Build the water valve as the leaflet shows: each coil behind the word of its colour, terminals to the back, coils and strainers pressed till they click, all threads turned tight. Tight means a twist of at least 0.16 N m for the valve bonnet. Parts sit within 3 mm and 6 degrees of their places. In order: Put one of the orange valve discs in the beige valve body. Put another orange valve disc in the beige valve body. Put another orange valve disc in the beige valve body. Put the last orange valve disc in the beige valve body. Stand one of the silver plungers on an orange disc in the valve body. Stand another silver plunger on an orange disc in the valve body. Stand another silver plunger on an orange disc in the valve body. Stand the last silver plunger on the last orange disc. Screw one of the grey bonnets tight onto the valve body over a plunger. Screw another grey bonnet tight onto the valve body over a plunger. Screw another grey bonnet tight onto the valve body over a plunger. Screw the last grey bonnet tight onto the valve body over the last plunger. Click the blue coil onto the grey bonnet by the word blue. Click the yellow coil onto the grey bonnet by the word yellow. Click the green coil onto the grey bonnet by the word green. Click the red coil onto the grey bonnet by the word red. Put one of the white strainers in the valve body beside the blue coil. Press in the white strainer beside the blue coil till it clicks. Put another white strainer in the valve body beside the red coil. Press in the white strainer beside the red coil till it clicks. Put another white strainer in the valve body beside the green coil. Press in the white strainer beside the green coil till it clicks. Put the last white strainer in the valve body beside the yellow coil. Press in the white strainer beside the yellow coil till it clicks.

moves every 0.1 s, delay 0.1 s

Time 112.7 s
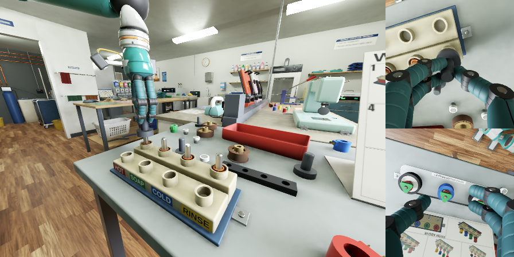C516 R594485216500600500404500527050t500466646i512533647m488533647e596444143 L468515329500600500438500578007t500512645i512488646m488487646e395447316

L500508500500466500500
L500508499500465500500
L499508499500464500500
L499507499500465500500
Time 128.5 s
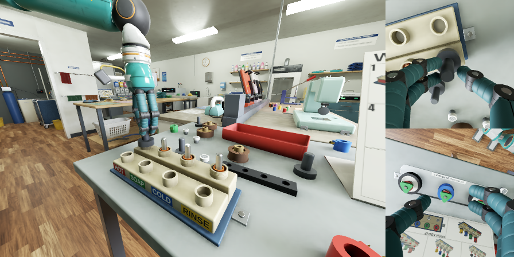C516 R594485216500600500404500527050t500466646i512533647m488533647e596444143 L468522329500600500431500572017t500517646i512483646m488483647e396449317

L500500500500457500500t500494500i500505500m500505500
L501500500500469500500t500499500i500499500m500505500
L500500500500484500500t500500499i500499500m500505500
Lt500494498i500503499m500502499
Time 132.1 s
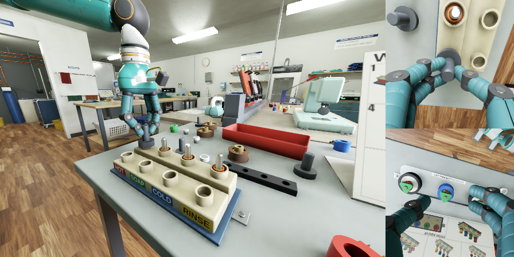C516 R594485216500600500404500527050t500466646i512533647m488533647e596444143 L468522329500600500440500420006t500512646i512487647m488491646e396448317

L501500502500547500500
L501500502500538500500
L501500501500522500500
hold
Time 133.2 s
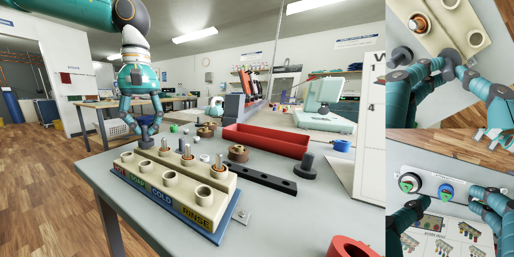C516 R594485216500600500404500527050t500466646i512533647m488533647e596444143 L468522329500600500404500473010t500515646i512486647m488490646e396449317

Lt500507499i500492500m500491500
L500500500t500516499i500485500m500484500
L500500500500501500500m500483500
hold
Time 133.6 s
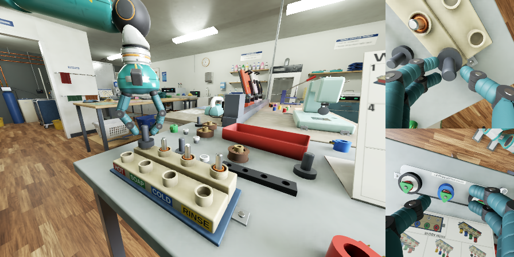C516 R594485216500600500404500527050t500466646i512533647m488533647e596444143 L468522329500600500404500473031t500526646i512476647m488479646e396449317

hold
Lt500501500
hold
L500500500500496500500
L500500500500488500500
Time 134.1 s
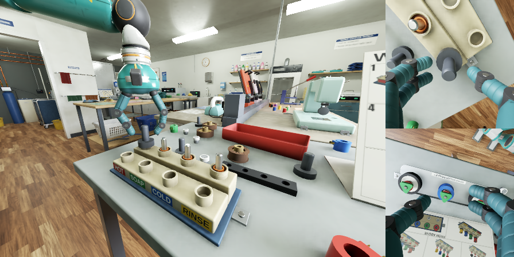C516 R594485216500600500404500527050t500466646i512533647m488533647e596444143 L468522329500600500403500474045t500532646i512470647m488470646e396449317

L500500500500476500500
L500500499500463500500
L500500499500454500500
L500500500500449500500
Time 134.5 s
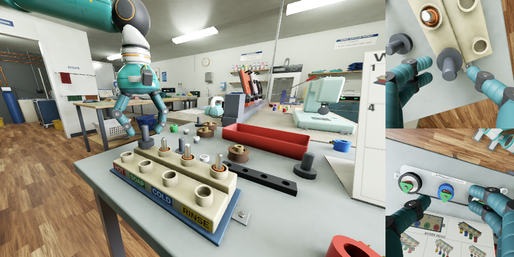C516 R594485216500600500404500527050t500466646i512533647m488533647e596444143 L468522329500600500418500443045t500532646i512470647m488469646e396449317

L501500500500447500500
L501500500500447500500
L500500500500447500500
L500500500500447500500
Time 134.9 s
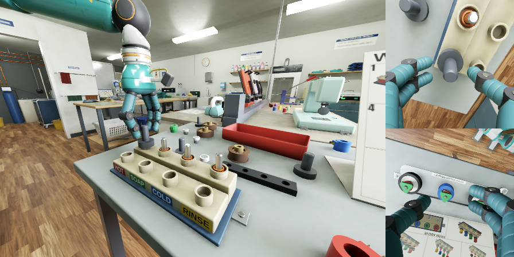C516 R594485216500600500404500527050t500466646i512533647m488533647e596444143 L469522329500600500481500402045t500532646i512470647m488469646e396450318

L500500500500447500500
L500500500500447500500
L500500500500447499500
L501500500500447499500
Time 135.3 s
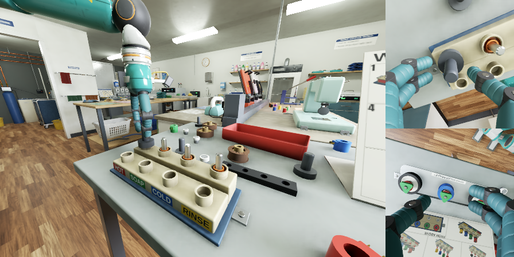C516 R594485216500600500404500527050t500466646i512533647m488533647e596444143 L469522329500600500557500418045t500532646i512470647m488469646e396450318

L500500500499446500500
L500500501499447500500
L500500501500447500500
L500500500500447500500
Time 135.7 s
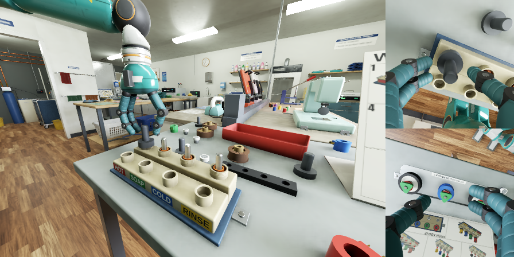C516 R594485216500600500404500527050t500466646i512533647m488533647e596444143 L469522329500600500599500483045t500532646i512470647m488469646e396449318

L500500500500447500500
L500500500500447500500
L500500500499447500500
L500499500499447500500
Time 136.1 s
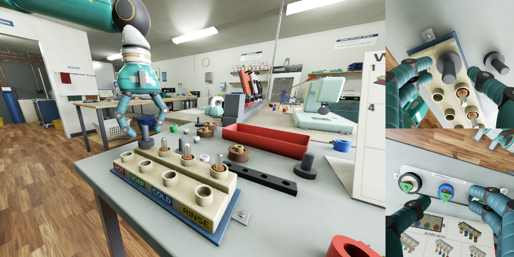C516 R594485216500600500404500527050t500466646i512533647m488533647e596444143 L469522329500600500581500559045t500532646i512470647m488469646e396450318

L500500500500447500500
L500500500500447500500
L499500500500453500500
L500500501500463500500
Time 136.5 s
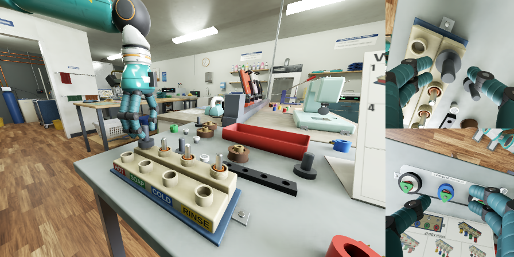C516 R594485216500600500404500527050t500466646i512533647m488533647e596444143 L469522329500600500525500597045t500532646i512470647m488469646e396449317

L500505500499477500500
L500515500499490500500
L500519500500497500500t500498499i500502499m500501500e502508505
L500515500t500493499i500506499m500504500
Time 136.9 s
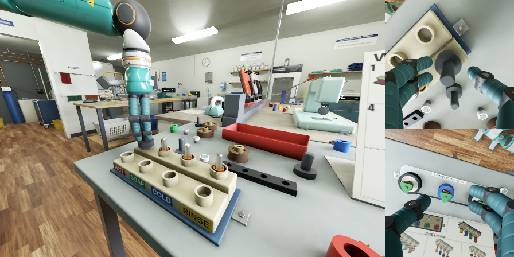C516 R594485216500600500404500527050t500466646i512533647m488533647e596444143 L469525329500600500477500597045t500532646i512470647m488469646e396451318

L500508500t500498500i500502500m500501500
L499504499t500494499i500505499m500505499
Lt500502500i500499500m500500501
hold
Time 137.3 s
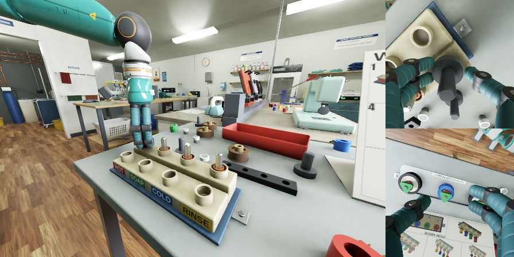C516 R594485216500600500404500527050t500466646i512533647m488533647e596444143 L468529329500600500476500597038t500528645i512473646m488472646e397452319

Lt500497501i500499501
Lt500497501
Lt500496500m500500499
Lt500499500i500501500m500502499
Lt500495499i500504499m500505499
Lt500490497i500508498m500509498
Lt500487495i500510497m500511497
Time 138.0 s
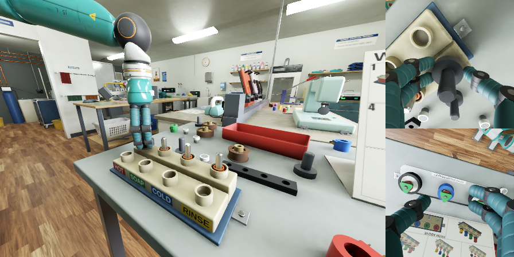C516 R594485216500600500404500527050t500466646i512533647m488533647e596444143 L468529329500600500477500597036t500526646i512472647m488472647e397452319

Lt500488496
Lt500487496i500510498m500511498
hold
Lt500488496
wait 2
L500500500500512500500
L501500500500525500500
L501500500500533500500
L500500500500538500500
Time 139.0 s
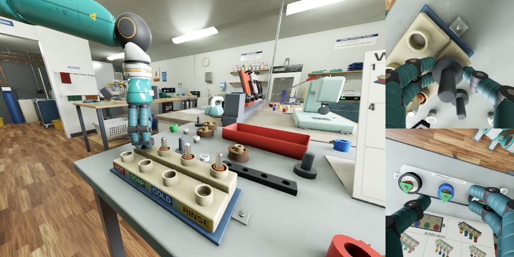C516 R594485216500600500404500527050t500466646i512533647m488533647e596444143 L469529329500600500489500599032t500524645i512475647m488474647e397453319

L500500500501542500500
L500500500501545500500
L500500500500546500500
L499500500500545500500
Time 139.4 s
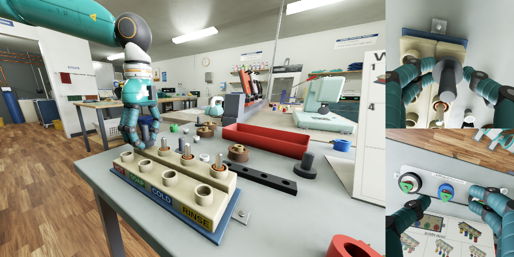C516 R594485216500600500404500527050t500466646i512533647m488533647e596444143 L469529329500600500546500589032t500524645i512475647m488474647e397453319

L499500500500543500500
L499500500501540500500
L499500500501534500500
L499500500500528501500
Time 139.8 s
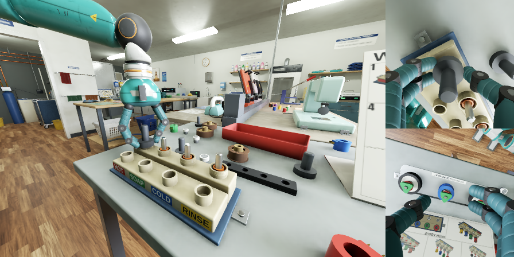C516 R594485216500600500404500527050t500466646i512533647m488533647e596444143 L469529329500600500590500543032t500524645i512475647m488475647e396453319

L499500500500522501500
L499500500500516500500
L499501500500509500500
hold
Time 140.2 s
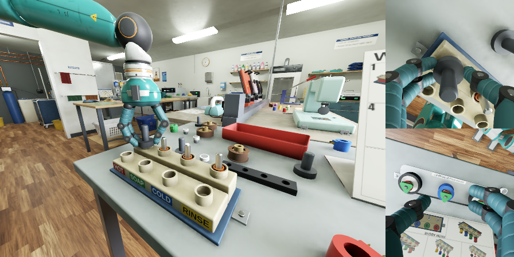C516 R594485216500600500404500527050t500466646i512533647m488533647e596444143 L469529329500600500600500504032t500525645i512476647m488475647e397454320

L498501501
hold
hold
L500500500500500500500
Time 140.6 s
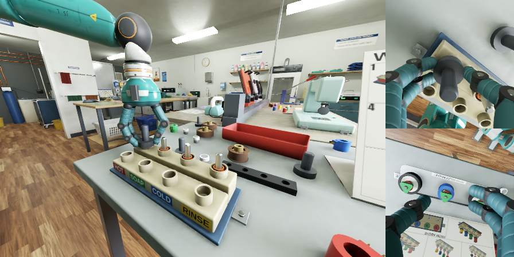C516 R594485216500600500404500527050t500466646i512533647m488533647e596444143 L469529329500600500600500501032t500525645i512476647m488475647e396453320

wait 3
Lt500489497i500507498m500508498
Lt500495499i500503499m500503499
Lt500501500i500499500m500499500
Lt500502500i500498500m500498500
Lt500503500i500497500m500497500
Lt500503500i500497500m500497500
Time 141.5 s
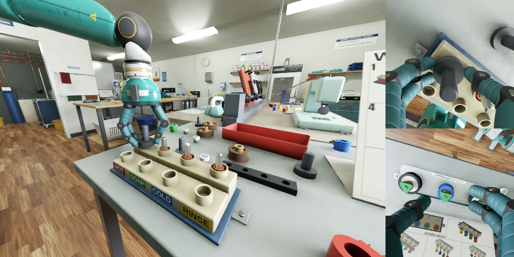C516 R594485216500600500404500527050t500466646i512533647m488533647e596444143 L469529329500600500600500501037t500527645i512473647m488473647e397453319

hold
Li500498500
Lt500501500
L499498500t500501500
L499495501500501500500
L499491501t500501500
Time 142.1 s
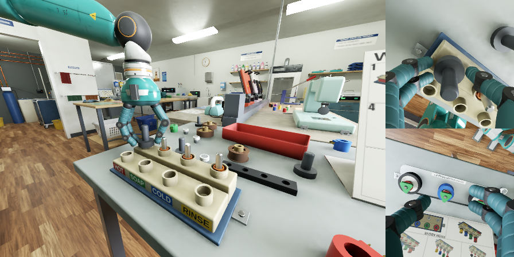C516 R594485216500600500404500527050t500466646i512533647m488533647e596444143 L469529329500600500600500501042t500530645i512471647m488471647e397453319

L500487500t500498500i500503500m500503500
L501481500500496501500t500496500i500505500m500505500
L502475501500492501500i500505500
L506467503500487500500i500502499m500502499
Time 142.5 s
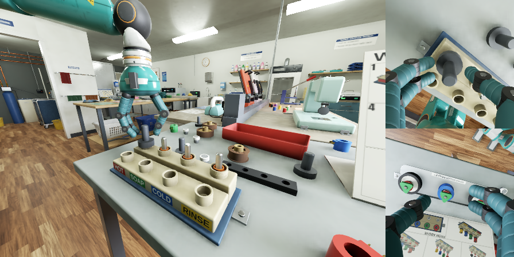C516 R594485216500600500404500527050t500466646i512533647m488533647e596444143 L469522329500600500600500504037t500528645i512474647m488474647e396450318

L512462506500484500500i500502500m500502500
L523470511500483500500t500497499i500503499m500503499e520538527
Re501502499 L534482516499483500500t500492498i500507499m500507499e537545534
L540498518499483500500t500500501i500500501m500501500e544539531
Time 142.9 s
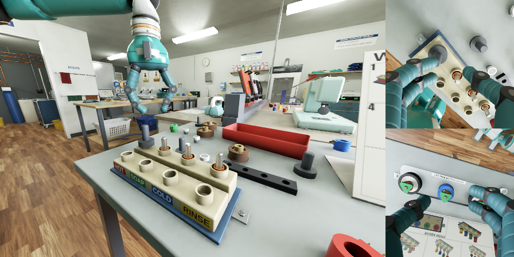C516 R594485216500600500404500527050t500466646i512533647m488533647e596444143 L477508333500600500596500528031t500525645i512477646m488477646e400456323

L538514517501483500500t500502501i500498501m500498501
L527528511500483501500
L515529506500483500500
L506524503501484499500m500499500
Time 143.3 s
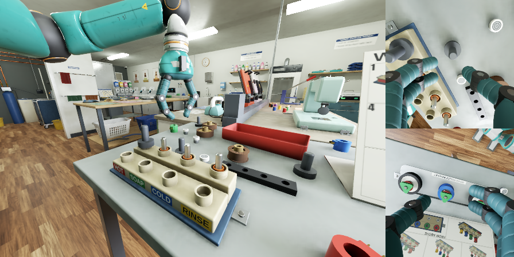C516 R594485216500600500404500527050t500466646i512533647m488533647e596445143 L490515339499600499586501551031t500525645i512476647m488477647e417471333

L502518501501487500500
L500510500500492500500
L500504500
hold
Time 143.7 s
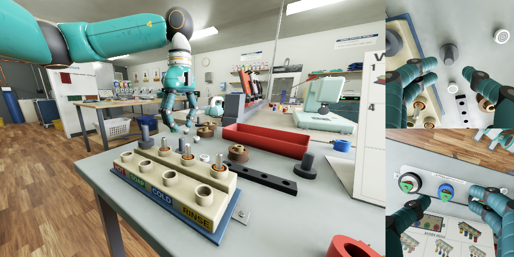C516 R594485216500600500404500527050t500466646i512533647m488533647e596445143 L491522339500600500576500564032t500525645i512476647m488476647e418475333

hold
L500506500
L501512500
L501518499
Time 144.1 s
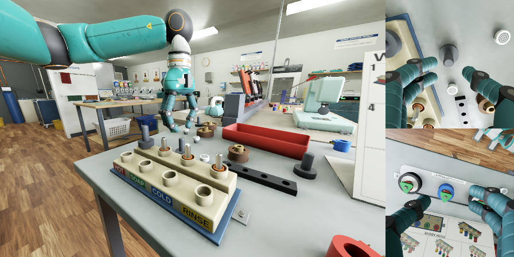C516 R594485216500600500404500527050t500466646i512533647m488533647e596445143 L491523339500600500577500564032t500525645i512476647m488476647e417475333

L501520499
L500519500
L500515500t500496500i500504500m500504500
L500510500t500497499i500503499m500503499
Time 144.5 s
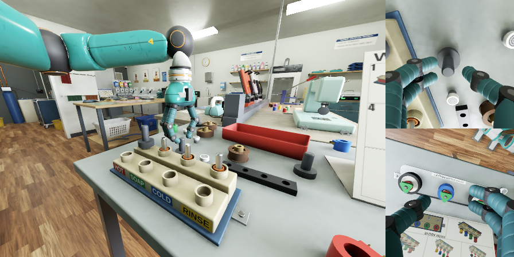C516 R594485216500600500404500527050t500466646i512533647m488533647e596445143 L492530339500600500577500564032t500525645i512476647m488476647e417479333

L500506500t500497500i500503500m500503500
L500503500t500497499i500503499m500503499
Lt500492498i500506499m500506499
L500500500500499500500t500499500i500501500m500501500
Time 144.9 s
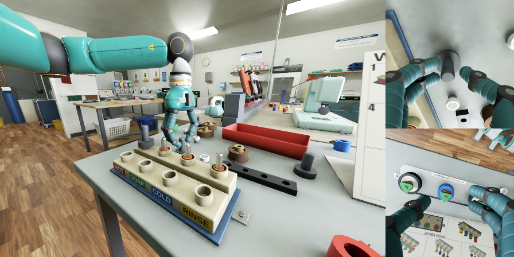C516 R594485216500600500404500527050t500466646i512533647m488533647e596445143 L492534339500600500577500564023t500521645i512480646m488480646e417480333

Lt500495499i500504499m500504499
Lt500504502i500498501m500498501
Lt500499501i500503501m500502501
Lt500498501i500503501m500503501
Lt500496500i500505500m500504500
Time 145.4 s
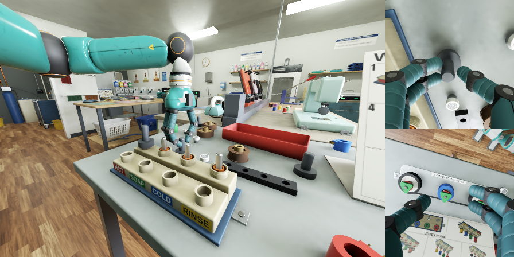C516 R594485216500600500404500527050t500466646i512533647m488533647e596445143 L492534339500600500576500565020t500519645i512482646m488482646e417480333

Lt500496500i500506500m500505500
Lt500496500i500505500m500505500
Lt500501500i500505500m500505500
Lt500501500i500503500m500500499
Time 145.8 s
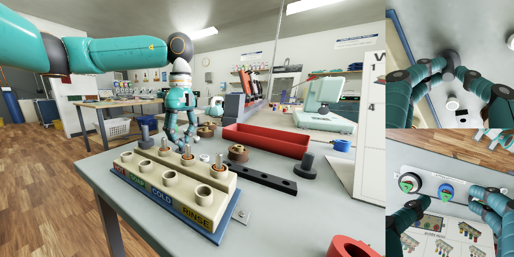C516 R594485216500600500404500527050t500466646i512533647m488533647e596445143 L492534339500600500576500565010t500515646i512488647m488486647e417480333

Lt500496498i500503498m500503498
Lt500490497i500504498m500505498
Lt500489496i500504498m500506498
Lt500493498m500505499
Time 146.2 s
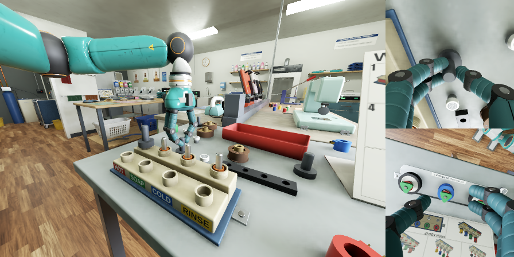C516 R594485216500600500404500527050t500466646i512533647m488533647e596445143 L492534339500600500576500565009t500515645i512490646m488487646e417480333

L500496500m500506498
L500489500500499500500
L500479500500491500500
L500469499500481500500
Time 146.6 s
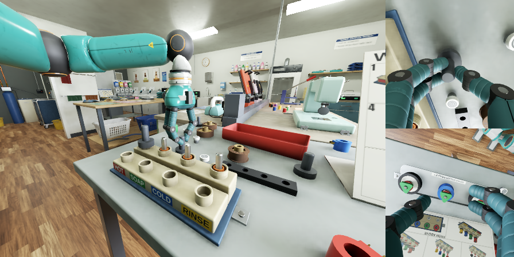C516 R594485216500600500404500527050t500466646i512533647m488533647e596445143 L492531339500600500576500565008t500514645i512490646m488487647e417479333

L499457497500471500500
L497451492500465500500
L490456479499462500500
L484468466499461500500t500492497i500505498m500507498
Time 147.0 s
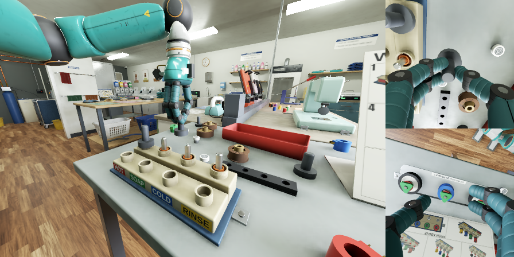C516 R594485216500600500404500527050t500466646i512533647m488533647e596445143 L491514338500600501545499590008t500514645i512490646m488487647e418472333

L482484463499461501500t500491496m500508497
L484498467499462501500i500506498
L490507477499468500500
L495509488499475500500
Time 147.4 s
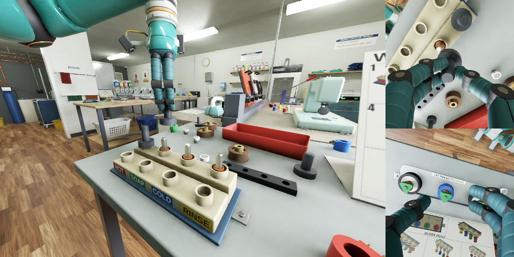C516 R594485216500600500404500527050t500466646i512533647m488533647e596445143 L484506323500600501488499599007t500513645i512490646m488487647e411463330

L498506495499486500500
hold
hold
L500504499
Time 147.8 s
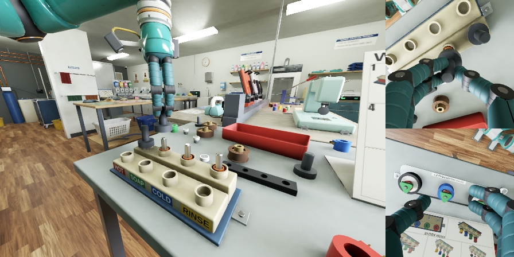C516 R594485216500600500404500527050t500466646i512533647m488533647e596445143 L482508320500600500465500594007t500513645i512490647m488487647e409462329

L500509499
L500510499
L500508500
L500506500
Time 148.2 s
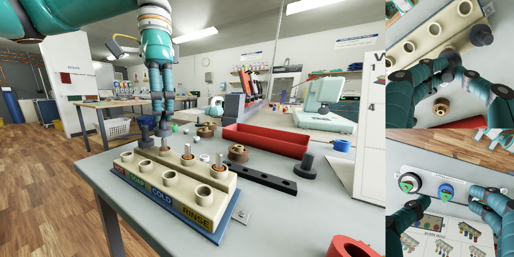C516 R594485216500600500404500527050t500466646i512533647m488533647e596445143 L482511320500600500466500594007t500513645i512490647m488487647e409463329

L500506500
L500506500
L500505500500497500500
L500505500500485500500
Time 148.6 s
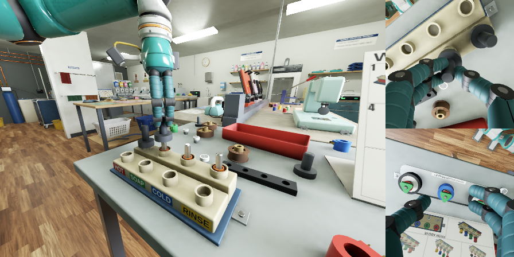C516 R594485216500600500404500527050t500466646i512533647m488533647e596445143 L482514319500600500466500594007t500513645i512490647m488487647e408464329

L500507500500473500500
L499508500500467500500
L499509500500466500500
L499508500500466500500
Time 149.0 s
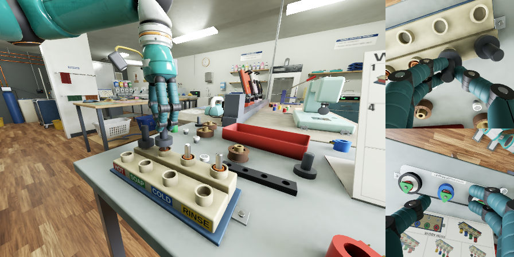C516 R594485216500600500404500527050t500466646i512533647m488533647e596445143 L482516319500600500441500581007t500513645i512490647m488487647e408464329

L500506500499468500500
L500505500499480500500
L500504500500493500500
hold
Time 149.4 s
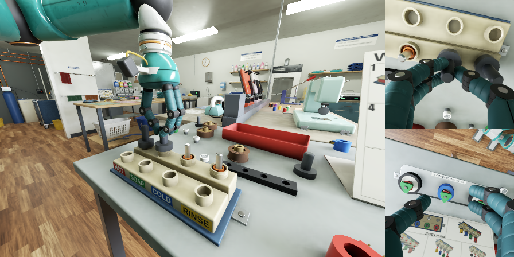C516 R594485216500600500404500527050t500466646i512533647m488533647e596445143 L482520319500600499410500544007t500513645i512490647m488487647e408464329

hold
L500501502500515500500t500491496i500507497m500510496
L500501502500532500500t500489495i500509496m500512495
L500501502500544500500t500488495
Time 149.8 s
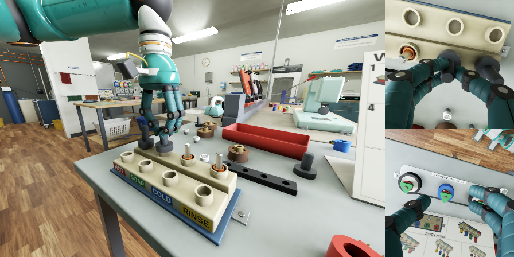C516 R594485216500600500404500527050t500466646i512533647m488533647e596445143 L482520319500600500413500550007t500513645i512490646m488487646e407465329

L500501502501552500500
L500501502501555500500
L500501502501555500500
L500501502501555500500
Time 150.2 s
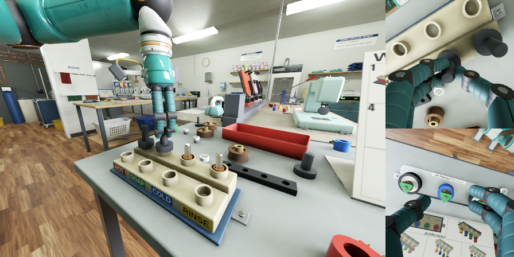C516 R594485216500600500404500527050t500466646i512533647m488533647e596445143 L482520320500600500468500595006t500512645i512491646m488487646e408466329

L501501501500555500500e502501501
L501501501500555500500
L500501501501555500500
L500501501501555500500
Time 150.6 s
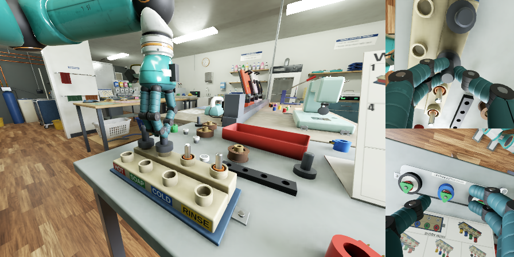C516 R594485216500600500404500527050t500466646i512533647m488533647e596445143 L483520320500600499538500592006t500512645i512491646m488487646e408467329

L500501501501555500500
L500501500500555500500
L500501500500554500500
L500501500501555500500i500506498m500512495
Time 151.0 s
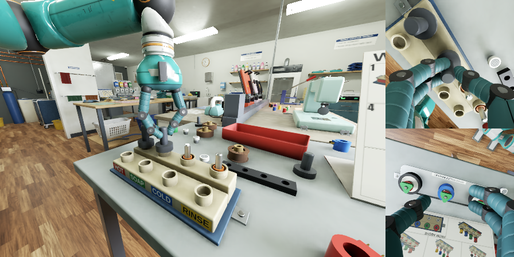C516 R594485216500600500404500527050t500466646i512533647m488533647e596445143 L483520320500600500597500525005t500513645i512492646m488487646e409469330

L500501500501555500500
L499501500501555500500
L499501500500555500500
L499501500500555500500
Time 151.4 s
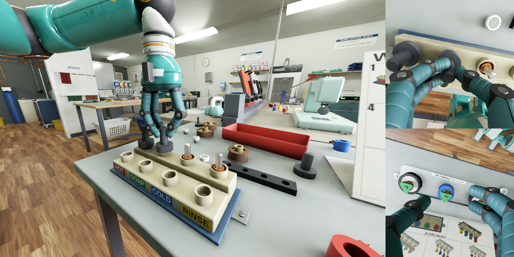C516 R594485216500600500404500527050t500466646i512533647m488533647e596445143 L484520320500600500585500447006t500513645i512493646m488488646e410471330

L499501500500554500500
L498501500501555499500
L498501501501555499500
L498501501501555500500
